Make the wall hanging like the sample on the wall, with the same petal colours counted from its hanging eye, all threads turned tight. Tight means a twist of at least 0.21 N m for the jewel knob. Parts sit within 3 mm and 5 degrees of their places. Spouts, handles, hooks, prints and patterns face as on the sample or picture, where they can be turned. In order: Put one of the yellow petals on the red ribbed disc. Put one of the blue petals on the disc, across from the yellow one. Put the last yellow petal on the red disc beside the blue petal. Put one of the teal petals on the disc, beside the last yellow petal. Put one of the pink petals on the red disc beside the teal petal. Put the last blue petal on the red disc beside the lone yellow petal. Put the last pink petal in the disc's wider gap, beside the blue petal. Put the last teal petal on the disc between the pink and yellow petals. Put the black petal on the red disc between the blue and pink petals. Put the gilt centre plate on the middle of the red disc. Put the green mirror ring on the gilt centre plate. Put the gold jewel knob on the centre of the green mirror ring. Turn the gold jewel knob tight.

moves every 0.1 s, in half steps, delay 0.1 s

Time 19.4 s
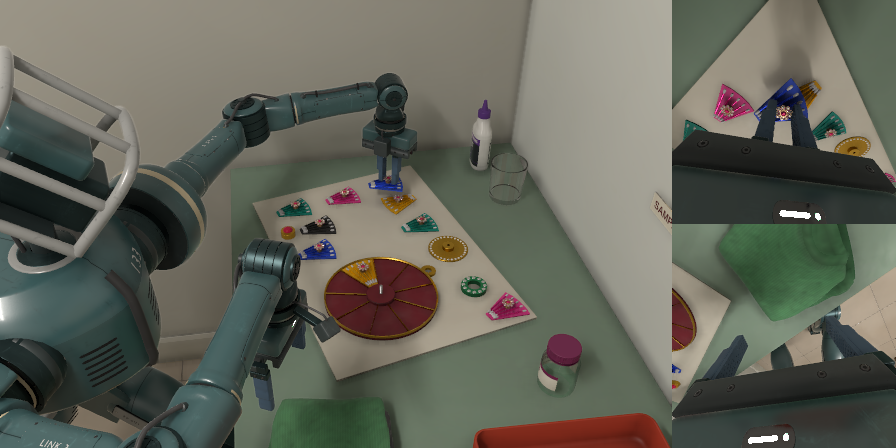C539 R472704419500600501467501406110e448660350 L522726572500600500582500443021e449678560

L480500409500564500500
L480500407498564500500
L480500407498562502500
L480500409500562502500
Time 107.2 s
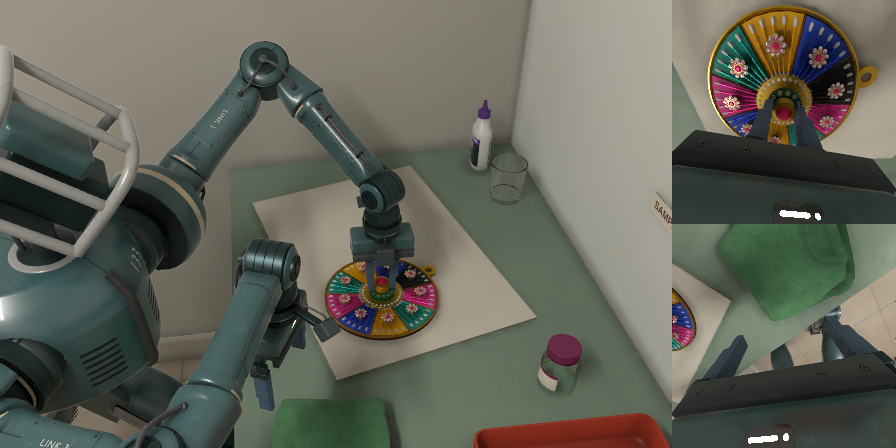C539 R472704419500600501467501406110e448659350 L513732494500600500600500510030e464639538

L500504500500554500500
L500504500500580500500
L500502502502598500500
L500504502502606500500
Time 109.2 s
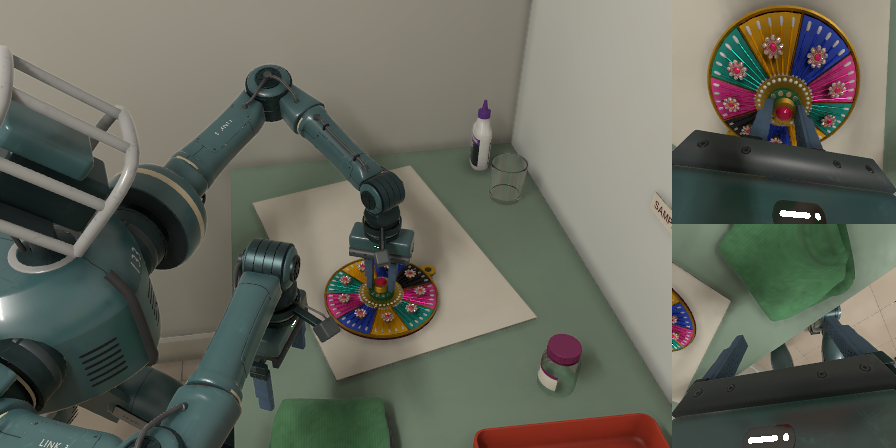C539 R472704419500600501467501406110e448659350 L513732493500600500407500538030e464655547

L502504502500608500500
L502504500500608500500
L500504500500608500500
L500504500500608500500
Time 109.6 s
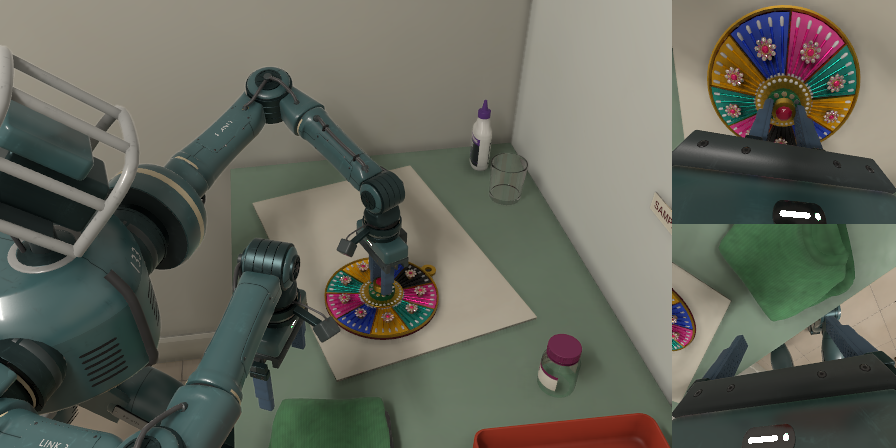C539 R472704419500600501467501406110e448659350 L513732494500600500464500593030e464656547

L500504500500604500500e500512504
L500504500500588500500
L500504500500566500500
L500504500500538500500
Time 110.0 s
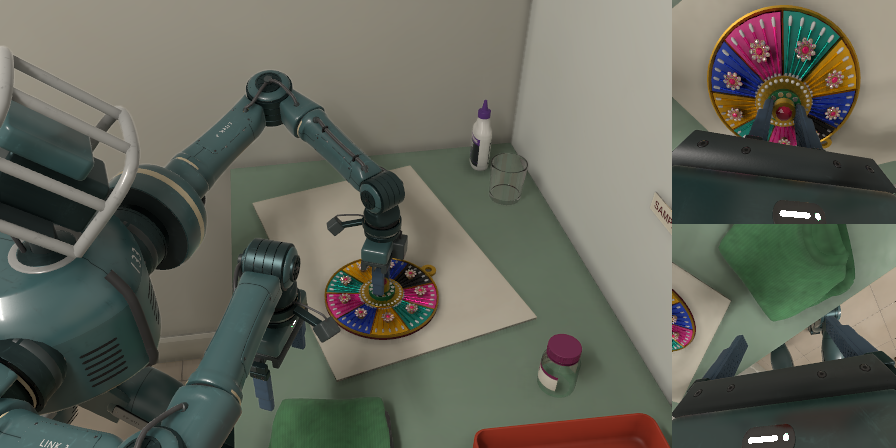C539 R472704419500600501467501406110e448660350 L513732494500600500538500593030e464658548

hold
hold
L500504498500498500511
hold
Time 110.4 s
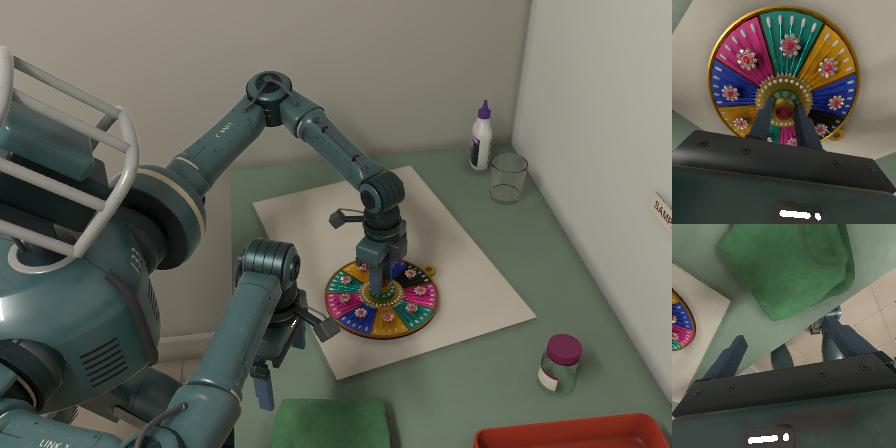C539 R472704419500600501467501406110e448660350 L513732494500600500553500585030e464659548

hold
hold
L500500500500496500500
L500500500500474500500
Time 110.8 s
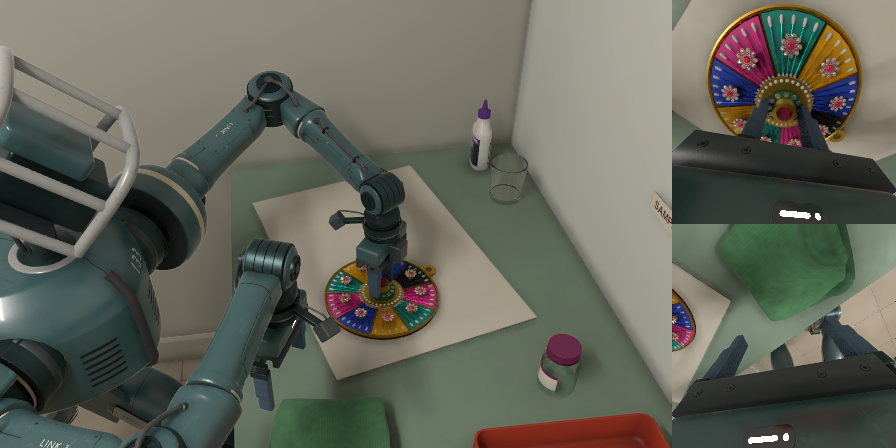C539 R472704419500600501467501406110e448660350 L513733493500600500552500585041e464659548

L500498500500446500500
L500498500500418500500
L500500500500396500500
L500500500500386500500e500498500
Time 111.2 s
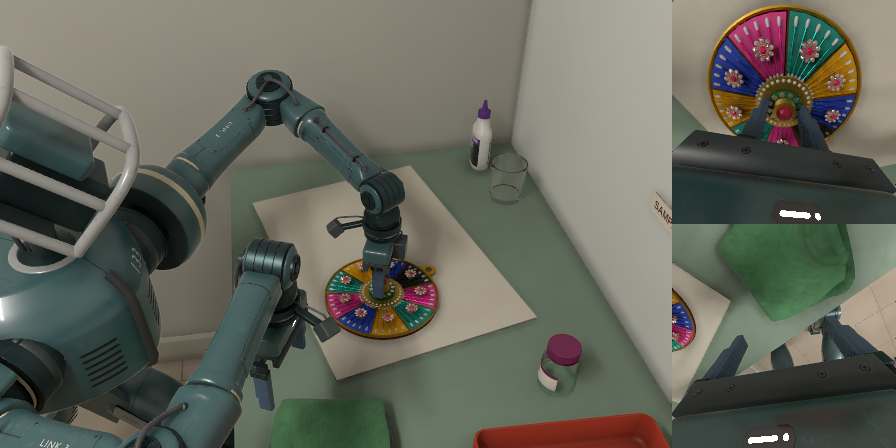C539 R472704419500600501467501406110e448660350 L513733494500600500517500599041e464658548

L500500500500386500500
L500500500500386500500
L500500500500386500500
L500500500500386500500
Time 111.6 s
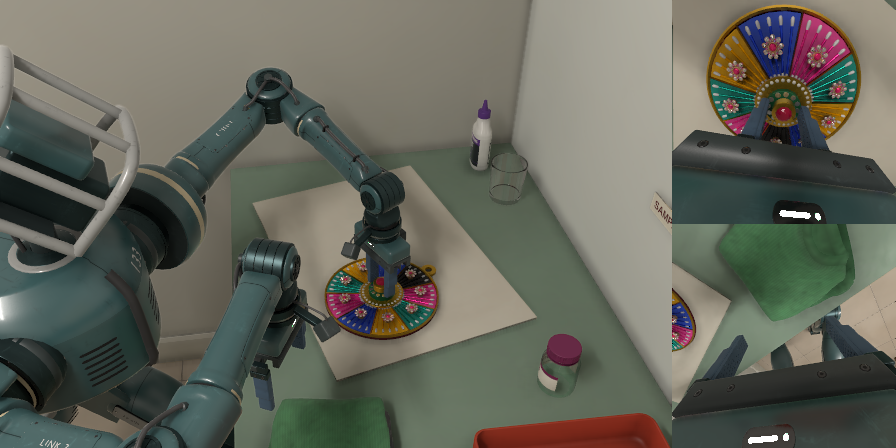C539 R472704419500600500467501406110e448659350 L513733494500600500436500577041e464656547

L500500500500384500500
L500498500500384500500
L500500500500386500500e500496498
L500500500500386500500
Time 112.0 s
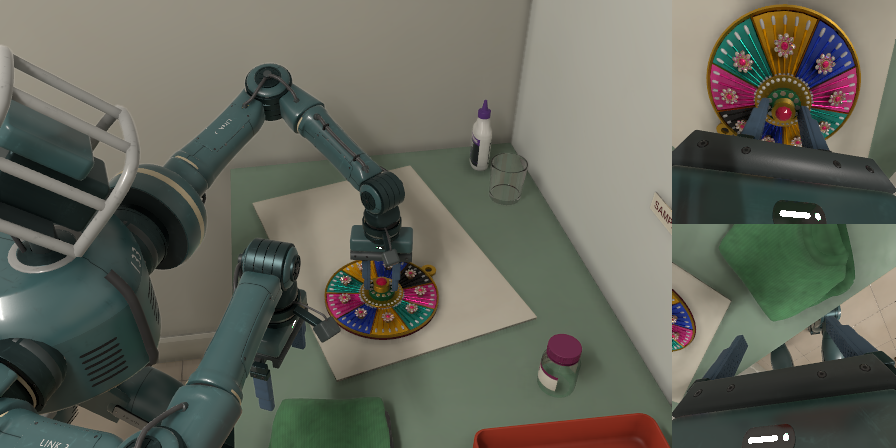C539 R472704419500600501467501406110e448659350 L513733494500600500400500500041e464654546

L500500500500384500500
L500498498500384500500
L500500500500386500500
L500500500500386500500
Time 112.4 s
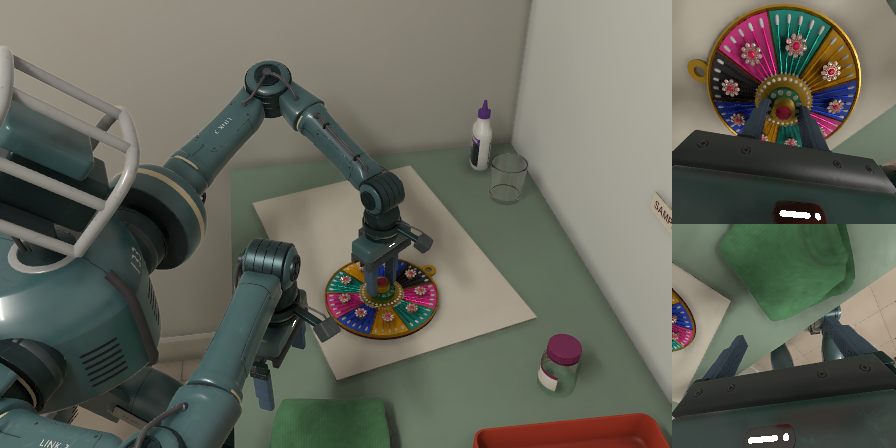C539 R472704419500600501467501406110e448660350 L513733493500600500435500424041e464652545

L500498500500386500500
L500500500500386500500
L500500500500386500500
L500500500498386500500
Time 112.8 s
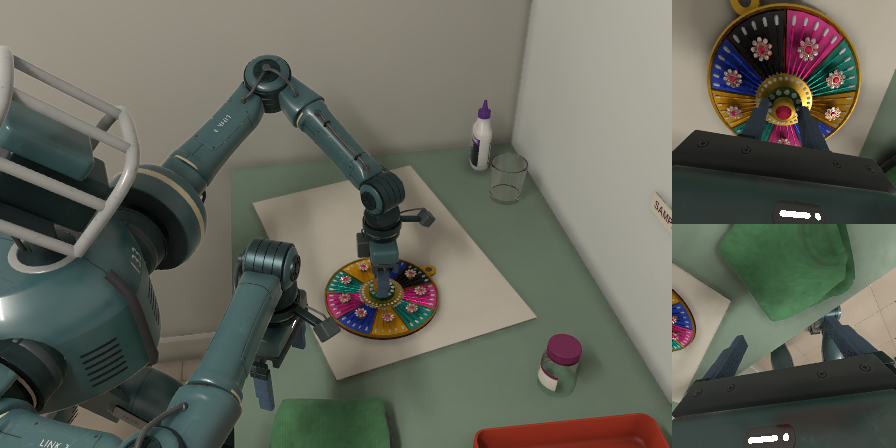C539 R472704419500600500467501406110e448660350 L513733494500600500516501401041e464648543

L500500500500384500500
L500498500500386500500
L500498500500386500500
L500500500500386500500
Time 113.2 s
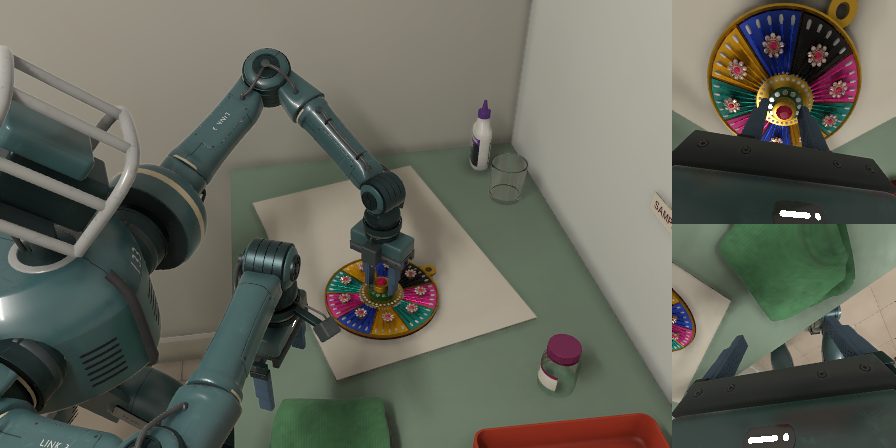C539 R472704419500600501467501406110e448660350 L513732494500600500586500449041e464644540

L500500500500388500500
L500498498500406498500
L500500498500430500460
L500500500500462500500
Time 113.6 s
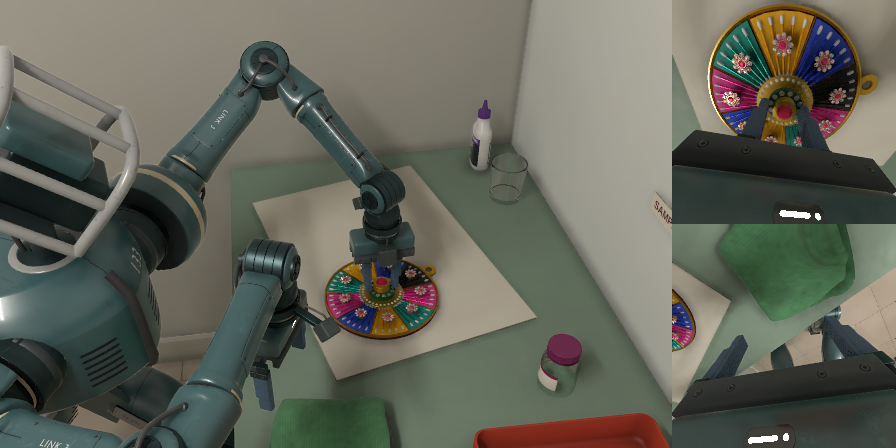C539 R472704419500600500467500406110e448660350 L513732493500600500597500526041e464638537

L500500500500488500500
hold
L500500500500506500500
L500502500500528500500
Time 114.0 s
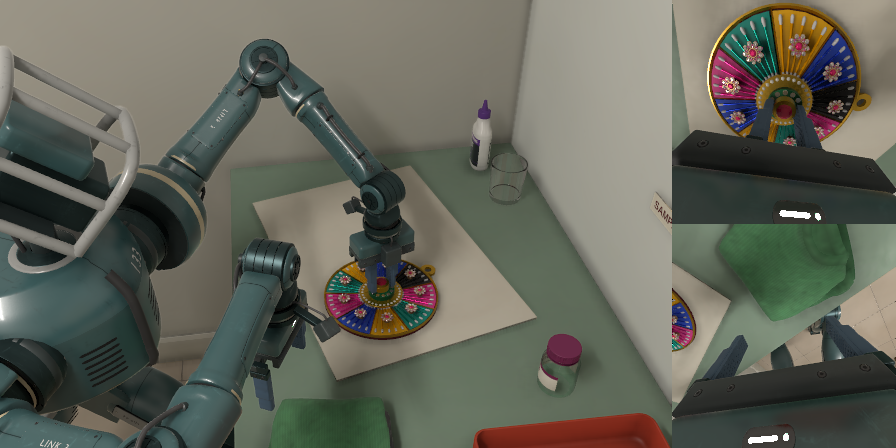C539 R472704419500600500467500406110e448660350 L513732493500600500591500542029e464637535

L500502500500554500500
L500504500500584500500
L500504500500606500500
L500504502500616500500
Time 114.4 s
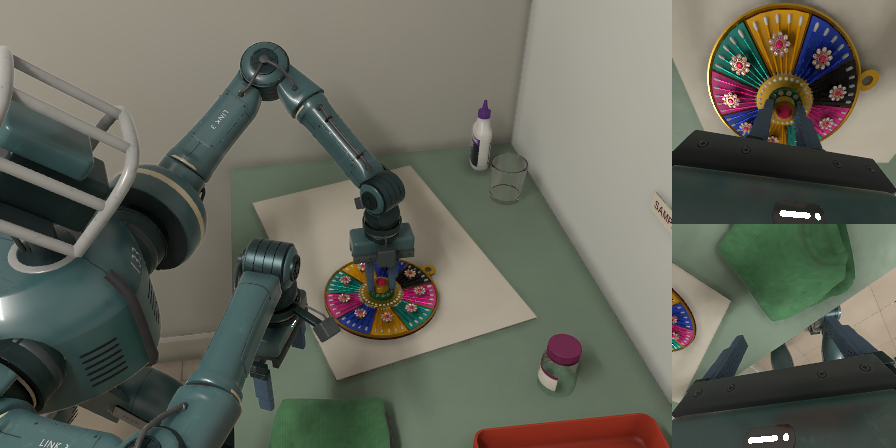C539 R472704419500600501467501406110e448660350 L513732493500600500600500505029e464640538

L502504502500618500500
L502504500500618500500
L502504500500616500500
L502504500500616500500
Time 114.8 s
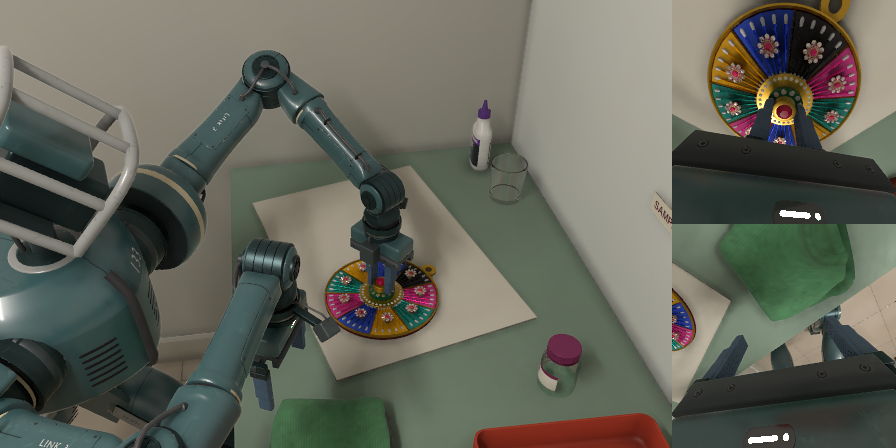C539 R472704419500600501467501406110e448660350 L513732494500600500567500426029e464646542

L500504500500618500500
L500504500500618500500
L500504500500616500500
L500506500500618500500
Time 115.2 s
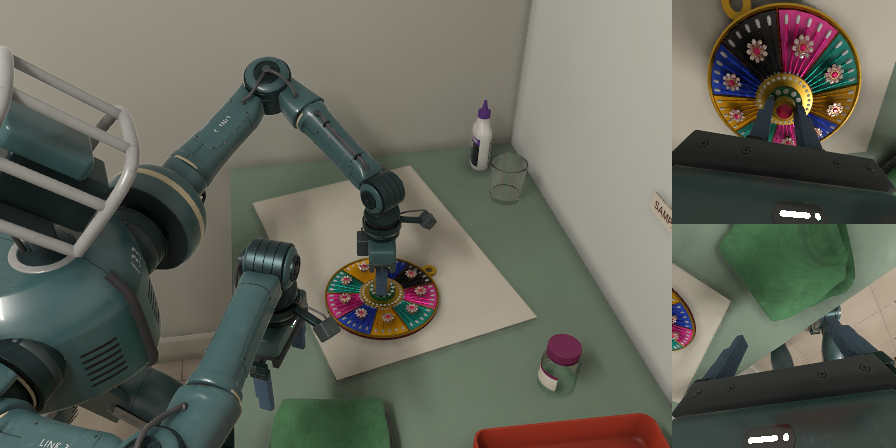C539 R472704419500600501467501406110e448660350 L513732494500600500485500401029e464650545

L500506500500618500500
L500506498500618500500
L500506498500618500500
L500506500500618500500
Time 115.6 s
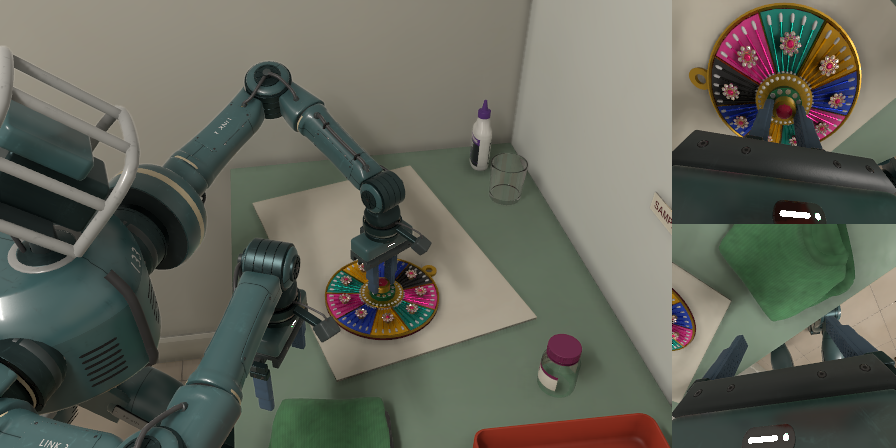C539 R472704419500600501467501406110e448660350 L513732494500600500414500449029e464653546

L498506500500618500500
L498506500500616500500
L498506500500616500500
L498506500500618500500
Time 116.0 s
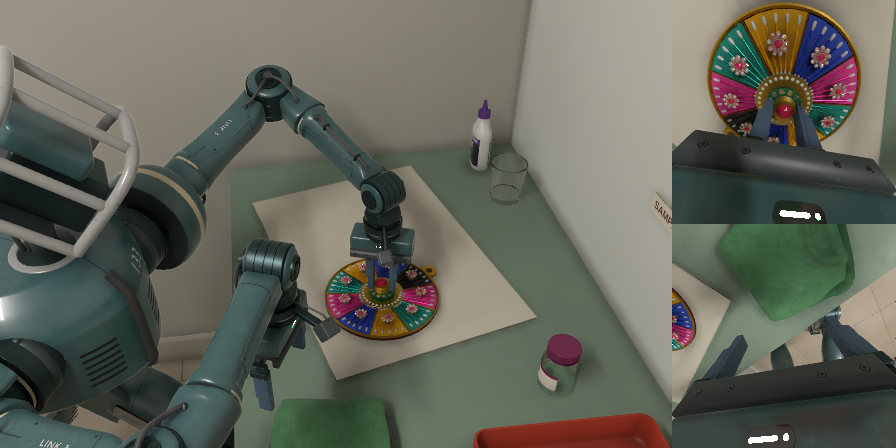C539 R472704419500600501467501406110e448660350 L513732494500600500406500534029e464655547

L498506500500618500500
L498506500500618500500
L496506502500618500500
L496506502500618500500e498516508
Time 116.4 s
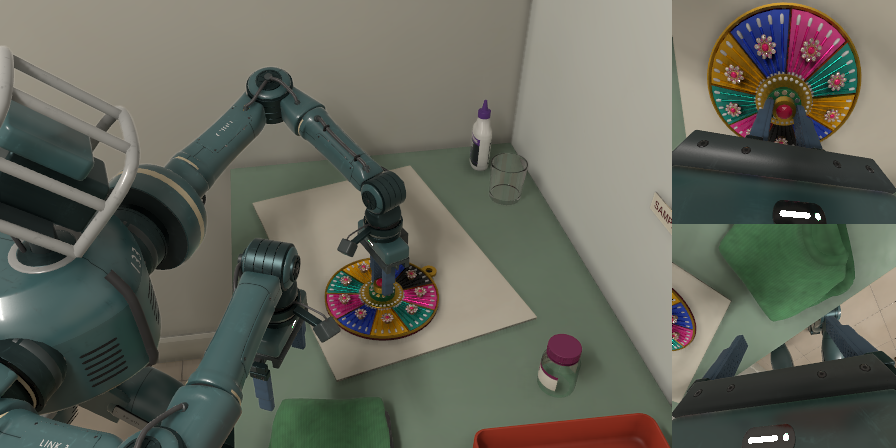C539 R472704419500600501467501406110e448660350 L514732493500600500467500594029e464656547

L498506502500612500500
L498506502500596500500
L498506502500572500500
L498506502500540500500
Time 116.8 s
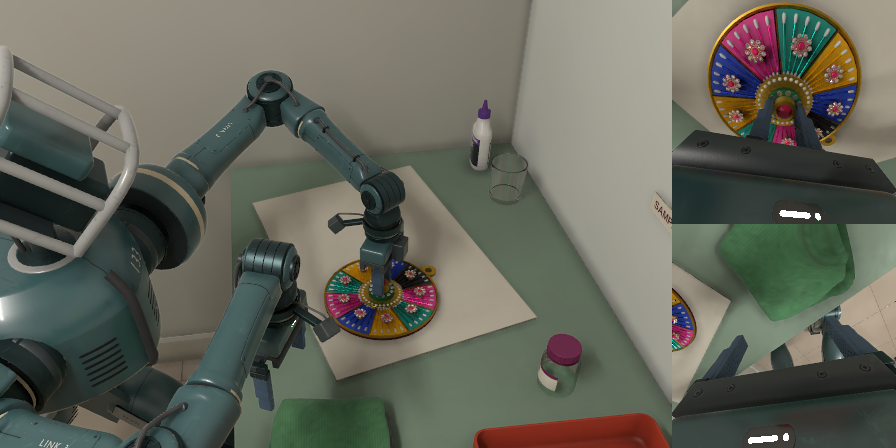C539 R472704419500600501467501406110e448659350 L513732493500600500546500589029e464658548

hold
hold
L500506504500500500511
hold
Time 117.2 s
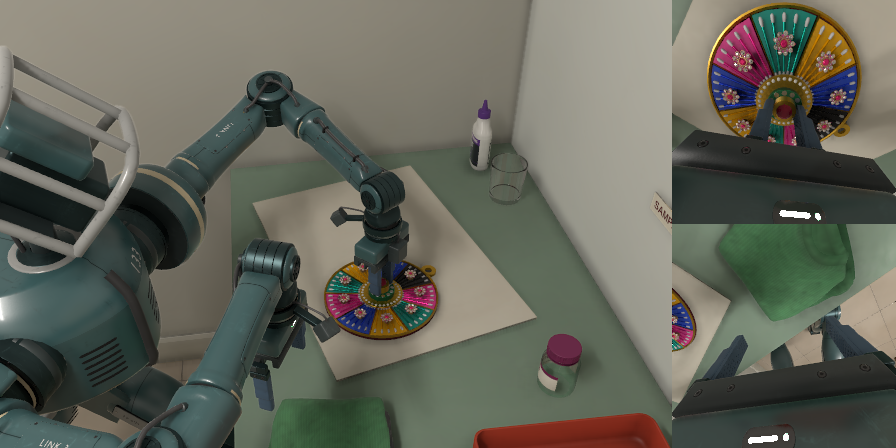C539 R472704419500600501467501406110e448660350 L513732493500600500561500579029e464659548

L500502500
hold
L500498500500494500500
L500500500500472500500
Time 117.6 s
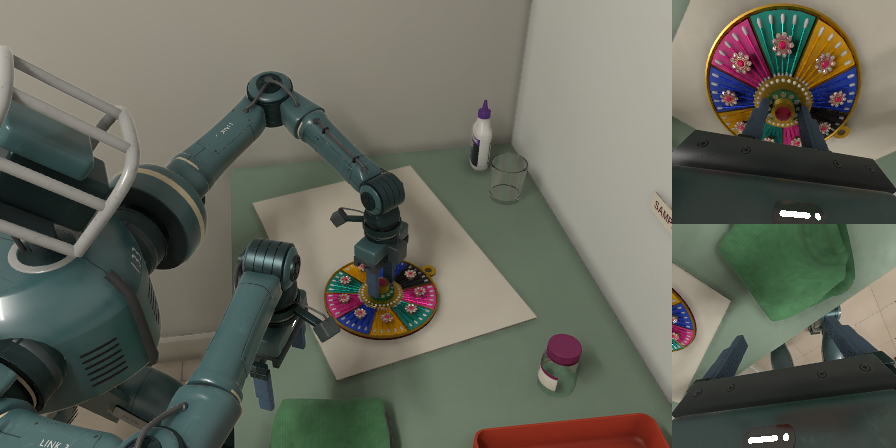C539 R472704419500600501467501406110e448660350 L513733494500600500561500579040e464659548

L500500500500446500500
L500500500500416500500
L500500500500394500500e500500500
L500500500500384500500
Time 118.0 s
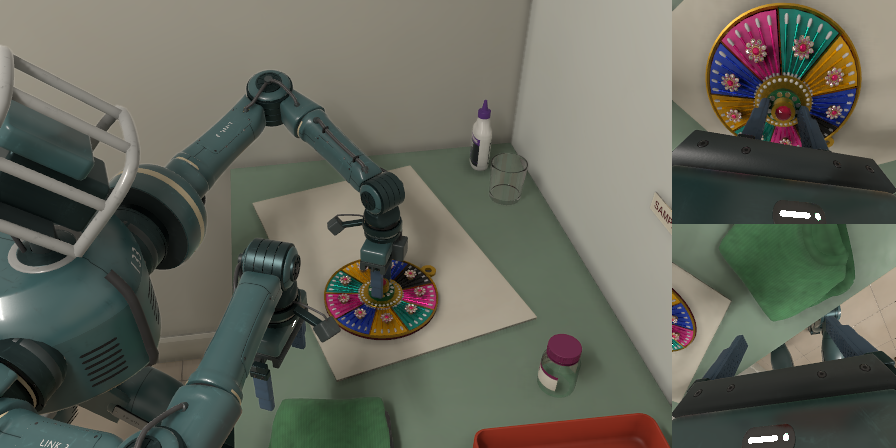C539 R472704419500600501467501406110e448659350 L513733494500600500526500597040e464658548

L500500500500384500500
L500500500500384500500
L500500500500384500500
L500500500500384500500
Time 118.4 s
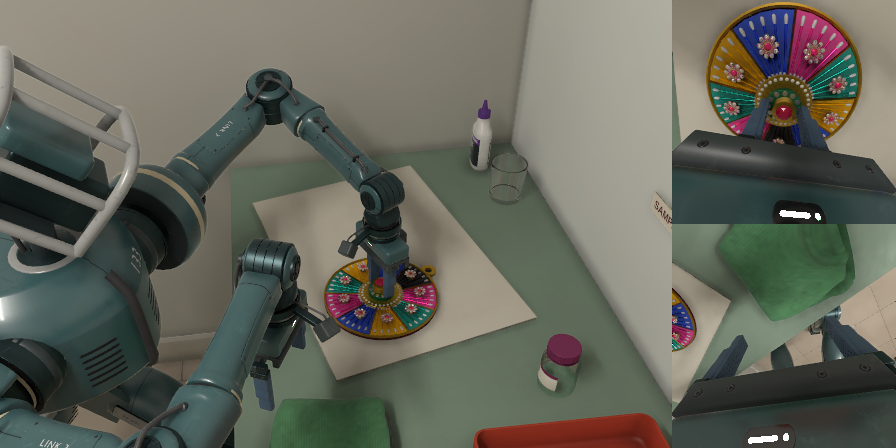C539 R472704419500600501467501406110e448660350 L513733494500600500442500582040e464657547

L500498498500382500500
L500498500500382500500
L500500500500384500500e500496498
L500500500500384500500
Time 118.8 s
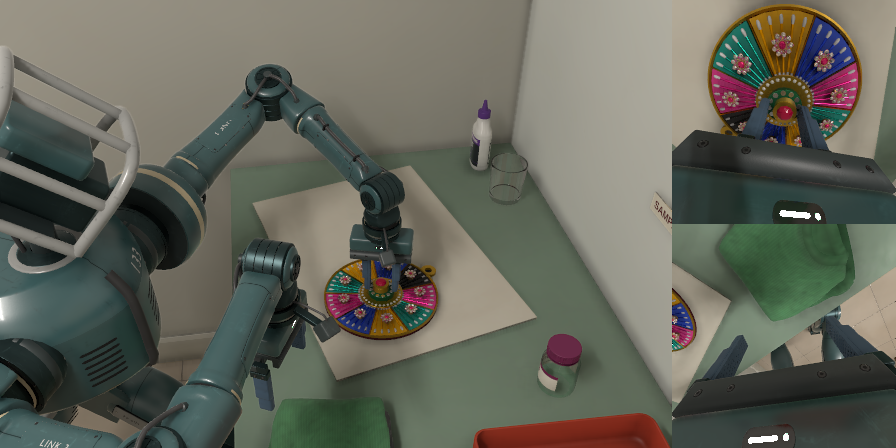C539 R472704419500600501467501406110e448660350 L513733494500600500400500507040e464654546

L500500500500384500500
L500500500500384500500
L500500500498382500500
L500500500498384500500
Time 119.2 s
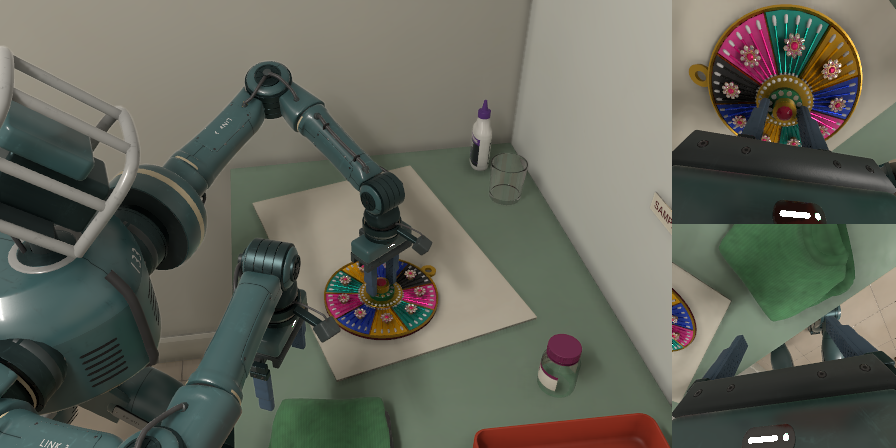C539 R472704419500600501467501406110e448660350 L513733494500600500431500428040e464652545

L500500500500384500500
L500500500500384500500
L500498500500382500500
L500498500500384500500
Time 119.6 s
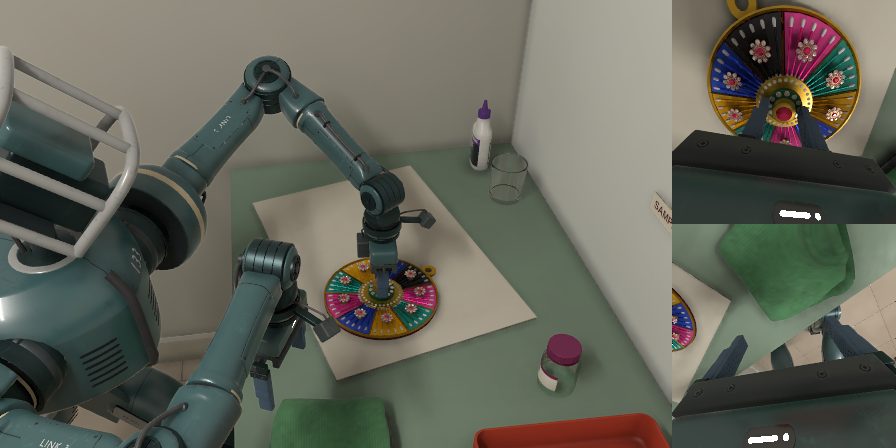C539 R472704419500600501467501406110e448660350 L513733494500600500513500401040e464649544

L500500498500382500500
L500500500500382500500
L500498500498384500500
L500498500498384500500
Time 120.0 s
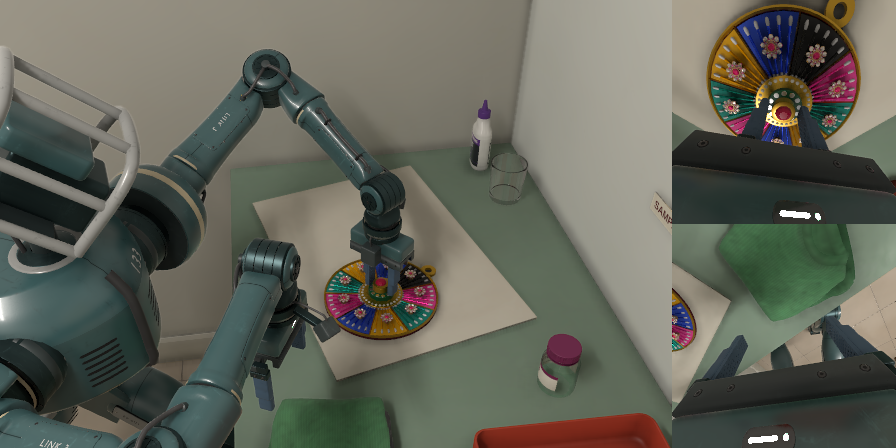C539 R472704419500600500467500406110e448660350 L513733494500600500585500447040e464644541

L500500500500388500500
L500500500500404500500
L500500500500430500460
L500500500500462500500
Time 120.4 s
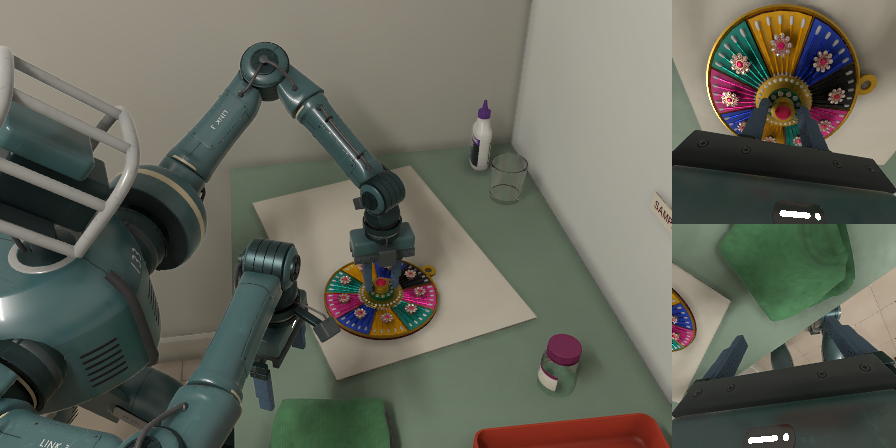C539 R472704419500600501467501406110e448660350 L513732494500600500597500525040e464639537

L500500500500488500500
L500500500500498500500
L500500500500504500500
L500502500500528500500
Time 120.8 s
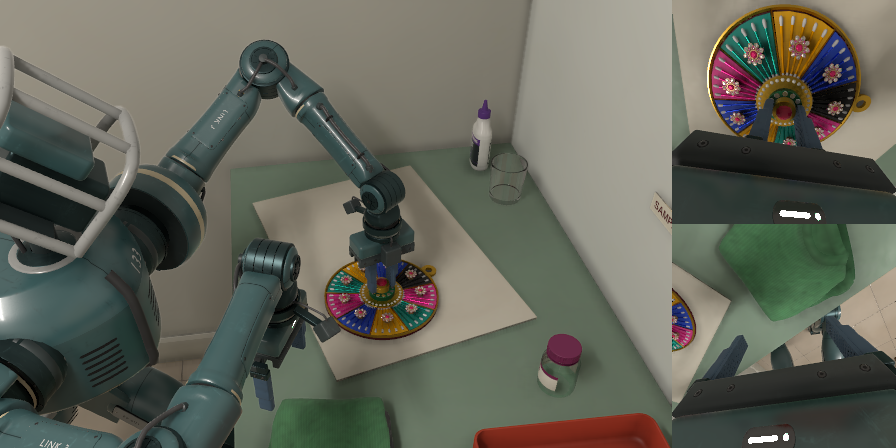C539 R472704419500600500467500406110e448660350 L513732494500600500591500542029e464638536

L500502500500556500500
L500504500500584500500
L500504500500606500500
L500504500500614500500
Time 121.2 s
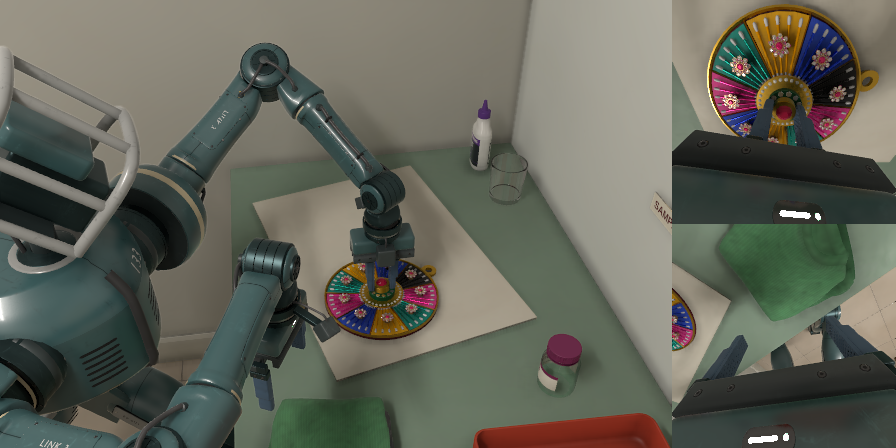C539 R472704419500600501467501406110e448660350 L513732494500600500600500504029e464641539

L500504500500618500500
L500504500500618500500
L500504500500618500500
L500504500500616500500
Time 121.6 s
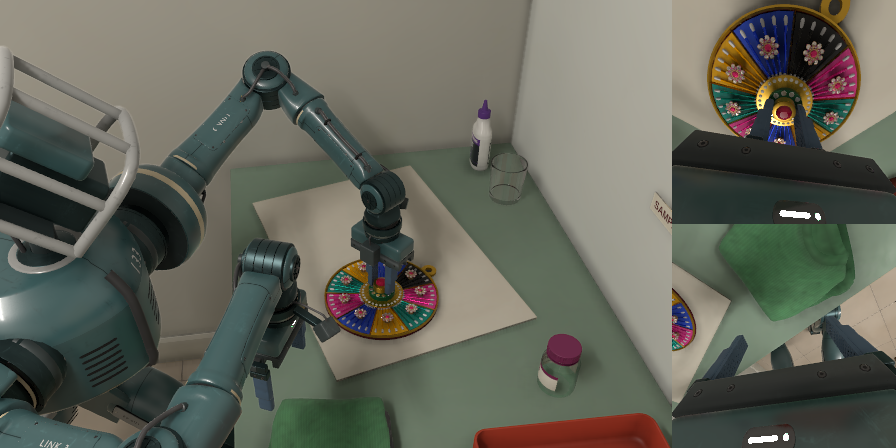C539 R472704419500600501467501406110e448660350 L513732494500600500567500425029e464647542

L500504500500618500500
L500504500500618500500
L500504500500618500500
L500504500500618500500
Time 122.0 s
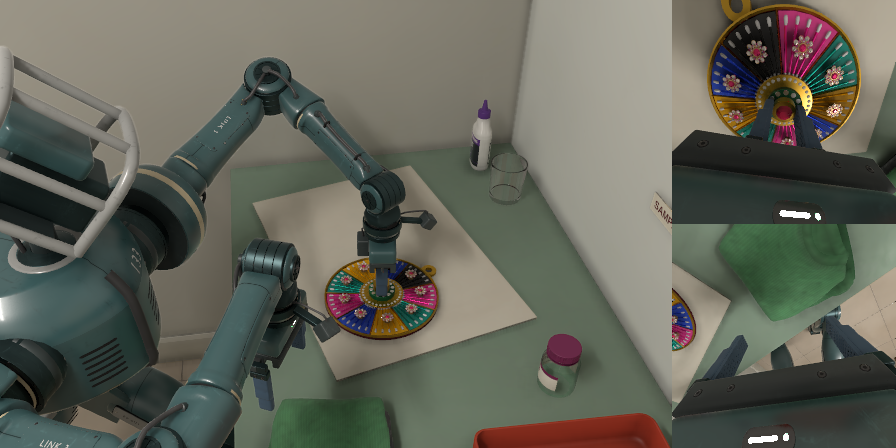C539 R472704419500600501467501406110e448660350 L513732494500600500485500401029e464651545

L500504500500618500500
L500504500500618500500
L500504500500618500500
L500506500500618500500
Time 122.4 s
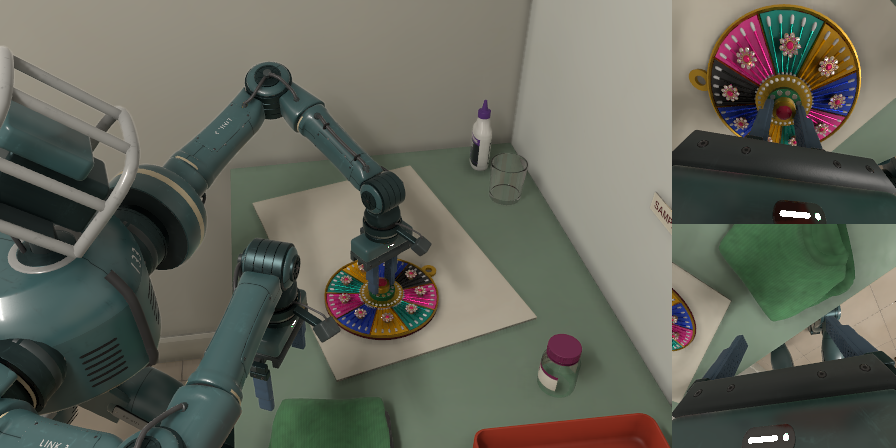C539 R472704419500600501467501406110e448660350 L513732494500600500414500449029e464653546

L500506500500618500500
L500506500500618500500
L500506500500616500500
L500506500500618500500
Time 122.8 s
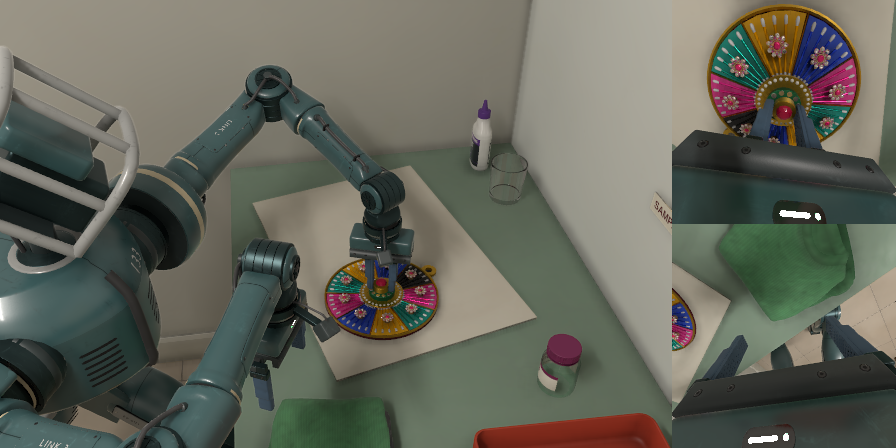C539 R472704419500600501467501406110e448660350 L513733493500600500406500534029e464655547

L500506500500618500500
L500506500500618500500
L500506500500618500500
L500506500500618500500
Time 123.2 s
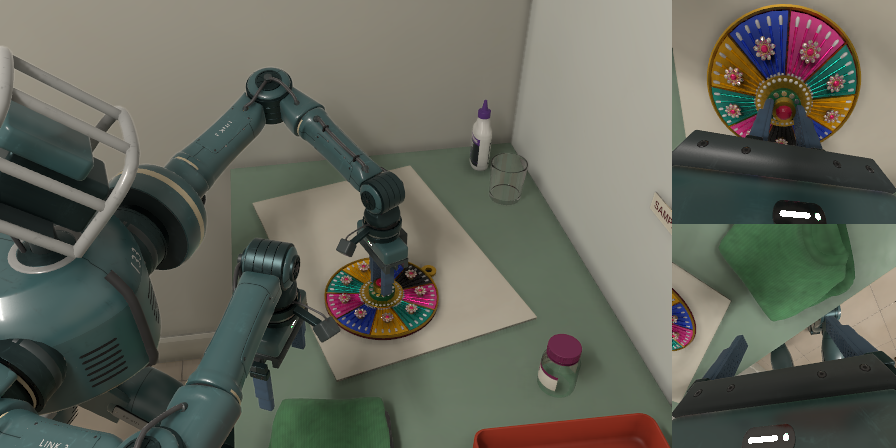C539 R472704419500600501467501406110e448660350 L513733493500600500467500595029e464657547

L500506500500614500500e500514506
L500506500500596500500
L500506502500572500500
L500506500500540500500
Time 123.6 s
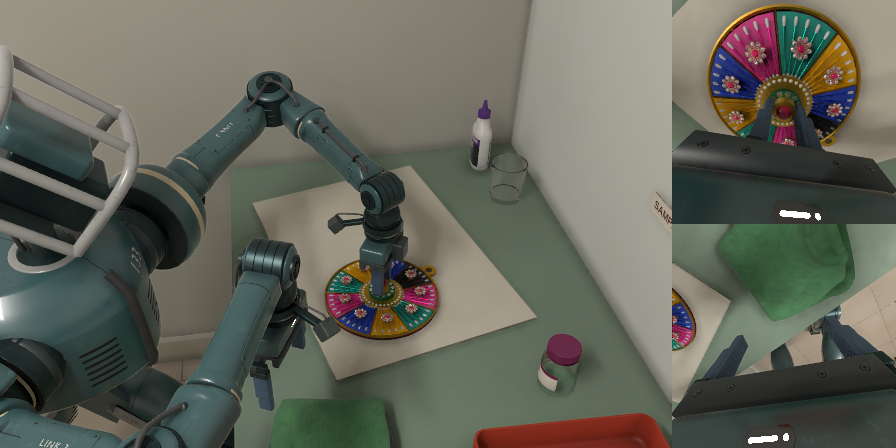C539 R472704419500600501467501406110e448659350 L513733493500600500546500589029e464659548

L500506500500514500500
hold
hold
L500506502500500500511
hold
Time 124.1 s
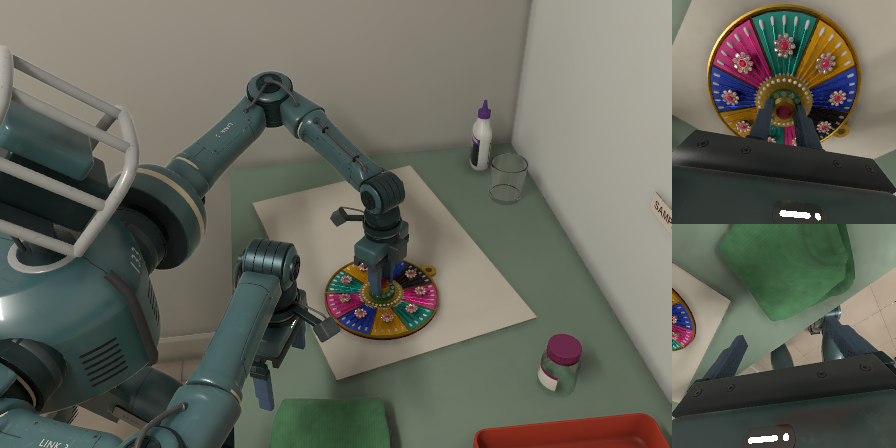C539 R472704419500600501467501406110e448660350 L513733493500600500561500579029e464659548

hold
hold
hold
hold
L500498498500486500500
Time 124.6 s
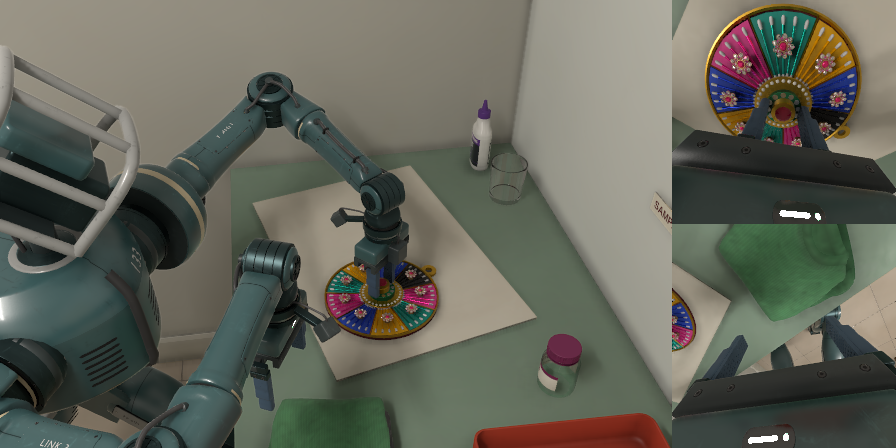C539 R472704419500600501467500406110e448660350 L513733494500600500561500579040e464659548

L500500498500460500500
L500500500500430500500
L500500500500402500500
L500498500500388500500
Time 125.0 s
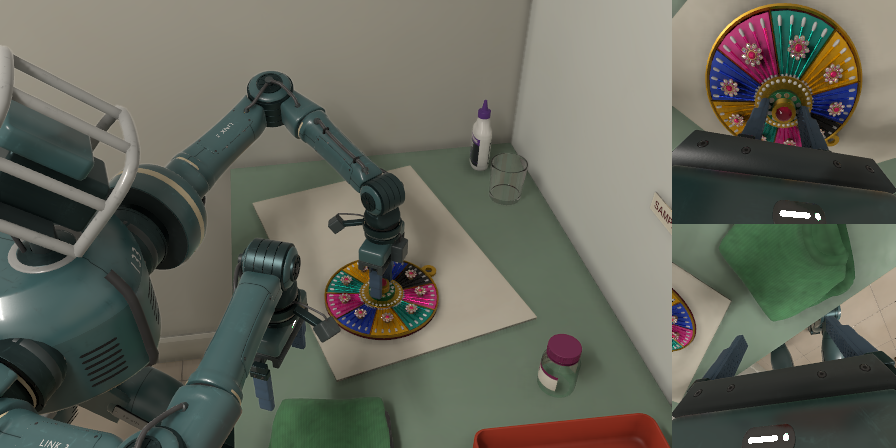C539 R472704419500600501467501406110e448659350 L513733494500600500536500593040e464658548

L500498500500384500500e500496498
L500500500500384500500
L500500500500382500500
L500500500500384500500
